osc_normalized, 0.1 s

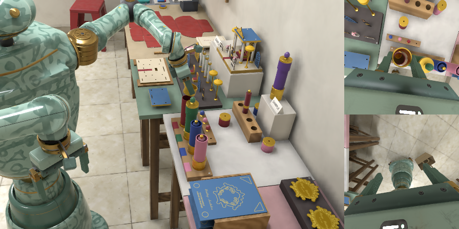R 434 -96 284, 0 0 -100, 0 -100 0, 110. L 317 536 208, 24 30 -92, 79 -62 1, 48. Base. Camera 991 -356 941, -51 60 -61, 74 67 4

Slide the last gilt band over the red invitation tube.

[0.000, 0.000, 0.000, 0.000, 0.000, 0.000, -1.00, -0.011, 0.005, -0.019, 0.000, 0.000, 0.000, 0.28, 0.002, 0.001, 0.000]
